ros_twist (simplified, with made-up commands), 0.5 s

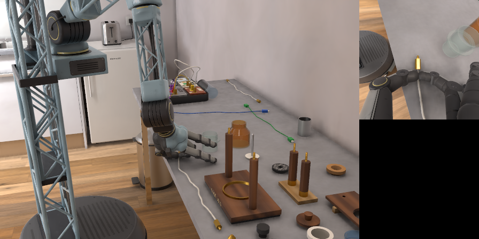R 294 -505 9, 44 44 -78, 80 -59 12, 0, tips 0 -12 159, 30 122 160, 0 7 161, -30 121 160. Base. Camera -250 -1659 599, 41 85 -33, 90 -44 -3

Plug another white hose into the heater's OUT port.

twist: {linear: {x: 0.000, y: 0.000, z: 0.033}, angular: {x: 0.00, y: 0.00, z: 0.00}}
gripper: {position: 0.000}
thumb: {thumb_x: 0.000, thumb_y: -0.001, thumb_z: 0.001}
index: {index_x: 0.000, index_y: -0.023, index_z: 0.017}
middle: {middle_x: 0.000, middle_y: 0.001, middle_z: 0.001}
ring: {ring_x: 0.000, ring_y: -0.021, ring_z: 0.014}
cmd_vel: {linear: {x: 0.000, y: 0.000}, angular: {z: 0.000}}
